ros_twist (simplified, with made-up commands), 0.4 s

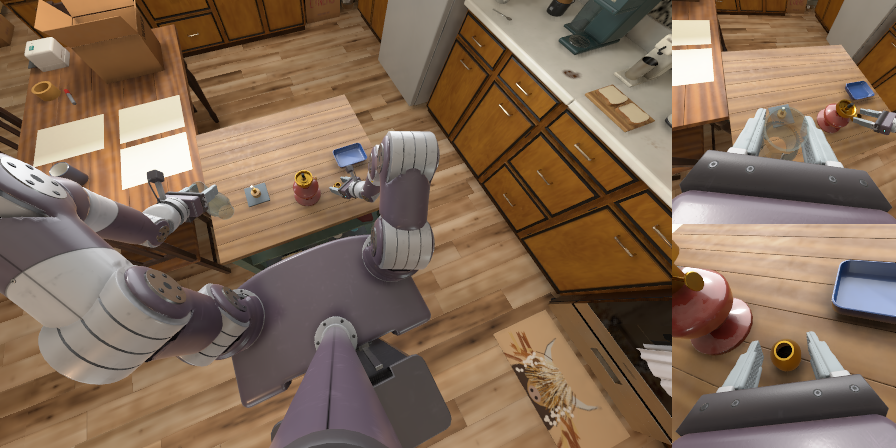R 484 -237 38, 70 31 -64, 41 -91 0, 62. L 456 212 337, 71 -34 -62, -43 -90 1, 50. Base. Camera -6 -22 925, 33 -14 -93, -39 -92 0

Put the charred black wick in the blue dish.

right_twist: {linear: {x: 0.002, y: 0.006, z: 0.168}, angular: {x: 0.00, y: 0.00, z: 0.00}}
right_gripper: {position: 0.062}
left_twist: {linear: {x: 0.000, y: 0.000, z: 0.000}, angular: {x: 0.00, y: 0.00, z: 0.00}}
left_gripper: {position: 0.045}
cmd_vel: {linear: {x: 0.000, y: 0.000}, angular: {z: 0.000}}
